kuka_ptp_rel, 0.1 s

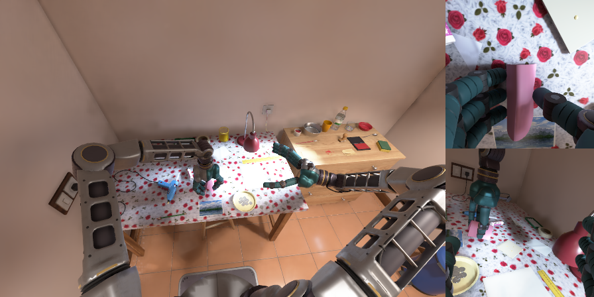R joints 60 49 17 95 54 75 -76, 654 -357 973, 46 88 -7, 86 -43 29, 202, tips 0 -119 232, 37 116 235, 0 116 235, -37 116 235. L joints 20 66 46 99 103 -64 -27, 673 15 783, 1 -1 -100, -5 -100 1, 44, tips 0 37 232, 37 -34 235, 0 -35 235, -37 -35 234. Torso joints 62. Camera 57 -12 1766, 69 -7 -72, -10 -99 0

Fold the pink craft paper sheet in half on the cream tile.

L: PTP_REL {A1 -0.07, A2 -0.06, A3 0.06, A4 -0.03, A5 0.10, A6 -0.08, A7 -0.01}
L: GRIP(21.3)
L: SET_thumb({thumb_x 0.0, thumb_y -3.1, thumb_z 0.0})
L: SET_index({index_x 0.0, index_y 3.4, index_z 0.0})
L: SET_middle({middle_x 0.0, middle_y 3.0, middle_z 0.1})
L: SET_ring({ring_x 0.0, ring_y 2.9, ring_z 0.0})
